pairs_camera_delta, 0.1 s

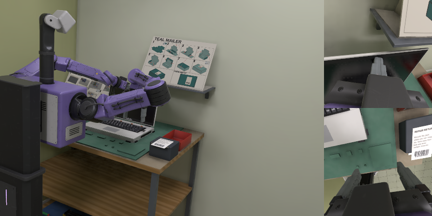R -144 50 1655, -10 96 26, 89 20 -40, 94. L -186 -119 2011, 63 25 73, 69 26 -68, 0. Base. Camera 1486, 10 -96 -26

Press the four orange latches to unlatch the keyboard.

R: position x=+0 y=+0 z=+0 rotation rx=+0.0 ry=+0.0 rz=+0.1 | L: position x=+11 y=-1 z=+28 rotation rx=+0.3 ry=-0.2 rz=-0.2 | base forward=+0 left=+0 turn_left=+0.0
